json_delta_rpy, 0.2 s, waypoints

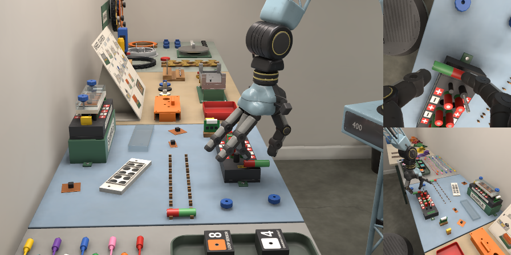R 452 -91 84, 3 -1 -100, 100 -1 3, 49, tips 0 -39 176, 30 122 159, 0 34 178, -30 125 157. Camera 1043 862 558, -37 -86 -35, -92 39 0

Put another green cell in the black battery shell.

{"arm": {"position": {"x": -5.2, "y": 1.3, "z": -1.1}, "rotation": {"roll": 0.0, "pitch": 0.0, "yaw": 18.5}, "grip": 0.19, "thumb": {"thumb_x": 0.0, "thumb_y": 12.0, "thumb_z": 0.0}, "index": {"index_x": 0.0, "index_y": 2.2, "index_z": -2.1}, "middle": {"middle_x": 0.0, "middle_y": -12.0, "middle_z": 0.0}, "ring": {"ring_x": 0.0, "ring_y": 0.3, "ring_z": -0.4}}}
